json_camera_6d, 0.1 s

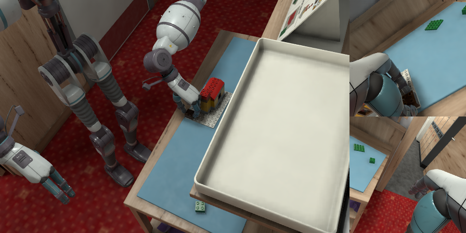R -359 193 967, 13 58 80, 78 44 -44, 119, tips 21 -14 152, 30 130 154, 6 130 155. L 60 -20 1316, 14 59 79, -87 -30 38, 16, tips 22 -32 153, 23 -82 155, 9 -56 79. Base. Camera 1096, -12 -58 -80
{"right": {"position": [-0.359, 0.193, 0.967], "rotation": [0.608, -0.685, 0.402, 0.783, 0.437, -0.442], "gripper": 0.119, "thumb": [0.021, -0.014, 0.152], "index": [0.030, 0.130, 0.154], "middle": [0.006, 0.130, 0.155]}, "left": {"position": [0.060, -0.020, 1.316], "rotation": [-0.469, 0.746, -0.472, -0.871, -0.304, 0.385], "gripper": 0.016, "thumb": [0.022, -0.032, 0.153], "index": [0.023, -0.082, 0.155], "middle": [0.009, -0.056, 0.079]}, "base": [0.000, 0.000, 0.000]}

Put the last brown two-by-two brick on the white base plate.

{"right": {"position": [-0.360, 0.193, 0.967], "rotation": [0.608, -0.685, 0.402, 0.783, 0.437, -0.442], "gripper": 0.119, "thumb": [0.021, -0.013, 0.152], "index": [0.030, 0.130, 0.154], "middle": [0.006, 0.130, 0.155]}, "left": {"position": [0.059, -0.022, 1.311], "rotation": [-0.469, 0.746, -0.473, -0.872, -0.304, 0.384], "gripper": 0.017, "thumb": [0.022, -0.031, 0.152], "index": [0.023, -0.084, 0.155], "middle": [0.009, -0.055, 0.080]}, "base": [0.000, 0.000, 0.000]}
